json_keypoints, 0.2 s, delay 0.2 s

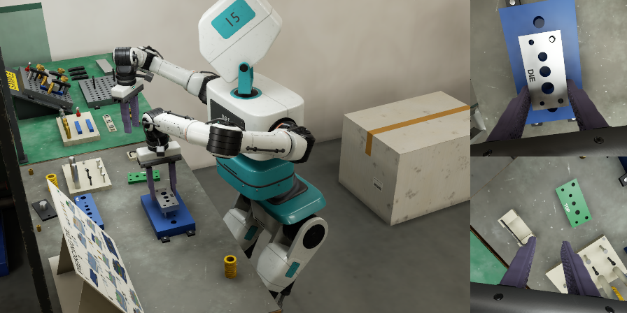R 350 -300 1018, 0 0 -100, 84 55 0, 40. L 393 3 920, 1 4 -100, 98 -21 0, 56. Base. Camera 1066 1481 1994, -47 -73 -51, -84 55 -2
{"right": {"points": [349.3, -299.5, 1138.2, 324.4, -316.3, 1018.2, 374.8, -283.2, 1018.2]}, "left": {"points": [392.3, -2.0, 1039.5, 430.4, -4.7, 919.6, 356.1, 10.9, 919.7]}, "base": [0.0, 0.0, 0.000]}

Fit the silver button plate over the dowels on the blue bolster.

{"right": {"points": [349.1, -299.4, 1138.4, 324.0, -316.3, 1018.4, 374.5, -283.1, 1018.3]}, "left": {"points": [391.9, -3.6, 1018.7, 425.3, -4.4, 898.9, 361.0, 9.1, 898.9]}}
